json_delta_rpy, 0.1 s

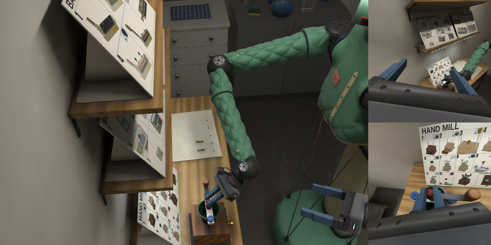R 746 305 244, 77 18 -62, 23 -97 0, 17. L 528 610 683, 82 -55 -16, -57 -74 -35, 110. Base. Camera 862 1073 1495, -4 -70 -72, -99 10 -5

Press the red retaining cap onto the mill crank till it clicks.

{"right": {"position": {"x": -0.2, "y": 0.3, "z": -1.3}, "grip": 0.01}, "left": {"position": {"x": -0.5, "y": -0.2, "z": 0.3}}}
